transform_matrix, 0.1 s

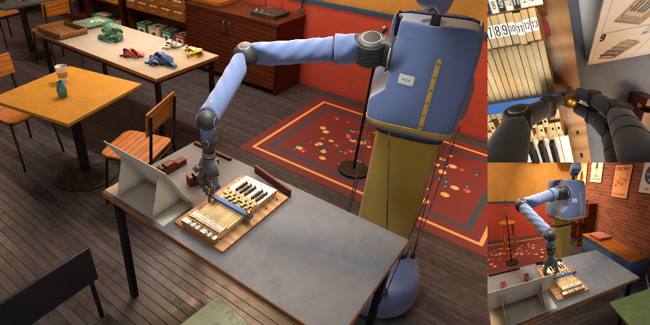R 637 -750 97, 0 0 -100, -43 -90 0, 16, tips 0 -19 176, 15 19 178, -15 19 178. Base. Camera 1999 87 1293, -75 -37 -55, -45 89 2
matrix: 0.903 -0.430 0.001 0.637 -0.430 -0.903 0.001 -0.750 0.000 -0.001 -1.000 0.097; gripper: 0.016; thumb: 0.000 -0.019 0.176; index: 0.015 0.019 0.178; middle: -0.015 0.019 0.178
base: 0.000 0.000 0.000

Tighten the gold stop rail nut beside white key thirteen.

matrix: 0.667 -0.745 0.000 0.639 -0.745 -0.667 0.002 -0.751 -0.001 -0.001 -1.000 0.097; gripper: 0.001; thumb: 0.000 -0.010 0.173; index: 0.015 0.013 0.176; middle: -0.015 0.012 0.176
